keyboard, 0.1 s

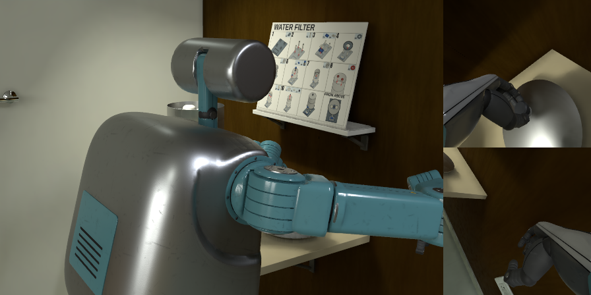R 509 546 1205, 0 100 0, 59 0 81, 20, tips 16 23 106, 17 72 108, 6 43 74. L 222 563 1522, 0 100 0, -72 0 -69, 26, tips 16 -25 124, 24 -66 125, 6 -67 125. Base. Camera 618, 0 23 97, 100 -1 0

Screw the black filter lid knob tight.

L> e9 x15
